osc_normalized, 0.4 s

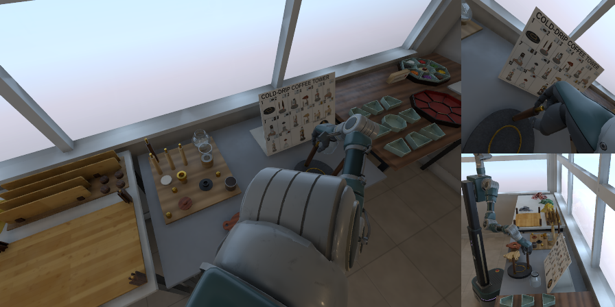R 29 -694 166, -1 1 -100, 68 -73 -2, 12, tips 14 27 125, 17 65 125, 7 45 70, -10 41 62, -22 41 55. Base. Head -61 53. Camera 84 -71 804, 29 -53 -80, -88 -48 0

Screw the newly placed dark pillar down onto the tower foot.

[0.000, 0.000, 0.000, 0.000, 0.000, 0.000, 1.00, -0.017, 0.076, -0.003, 0.032, -0.074, -0.007, 0.000, 0.000, 0.000, 0.000, 0.000, 0.000, 0.000, 0.000, 0.000, 0.000, 0.000, 0.000, 0.000, 0.000]
